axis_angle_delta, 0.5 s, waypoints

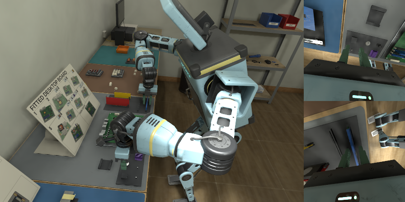R 327 -134 28, 0 -1 -100, -98 20 0, 27. L 482 375 96, -1 0 -100, -21 -98 0, 29. Base. Camera 491 896 764, -15 -81 -57, -99 14 7

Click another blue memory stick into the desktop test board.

right position: 0.0 0.0 0.0; rotation: -0.88 -0.44 -0.15 0.3; gripper: 0.0
left position: 0.0 0.0 0.0
base: 0.0 0.0 0.0
